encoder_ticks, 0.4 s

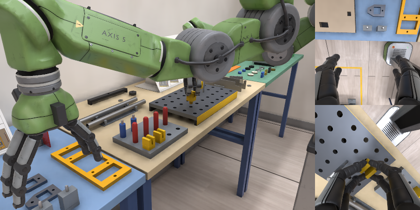R joints -14 -30 63 75 129 137 7, 409 -115 968, 0 1 -100, -71 71 1, 3, tips 19 -8 146, 18 10 145, -18 11 145, -18 -10 145. L joints 66 -14 77 48 58 -145 82, 255 586 1052, 0 0 -100, 0 -100 0, 126, tips 18 74 147, 18 -74 147, -18 -74 147, -18 74 147. Torso joints 845. Base. Camera -111 759 1322, 58 -72 -38, -78 -63 -1
1892,1705,2762,2897,3512,3607,2130,3,19,-8,146,18,10,145,-18,11,145,-18,-10,145,2797,1894,2926,2593,2708,395,2983,126,18,74,147,18,-74,147,-18,-74,147,-18,74,147,845,0,0,2048

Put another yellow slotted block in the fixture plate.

1892,1714,2738,2899,3525,3580,2146,0,18,0,142,18,-4,139,-18,-1,140,-18,3,139,2797,1893,2927,2593,2708,394,2983,126,18,74,147,18,-74,147,-18,-74,147,-18,74,147,845,0,0,2048
